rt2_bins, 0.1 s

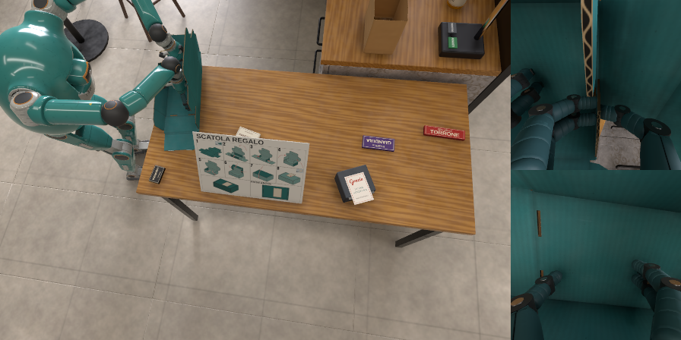R 556 -51 19, -1 0 -100, -13 99 0, 100, tips 0 -58 145, 12 59 147, -12 60 147. L 577 102 39, 32 -3 -95, 10 100 0, 0, tips 0 10 128, 12 -5 131, -12 -5 129. Base. Camera 942 -913 1364, -6 34 -94, 100 -5 -8

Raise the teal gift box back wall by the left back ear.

0 129 129 145 128 128 128 46 128 127 128 128 129 128 128 130 128 128 128 128 128 128 128 254 128 128 128 128 128 128 128 128 128 128 128 128
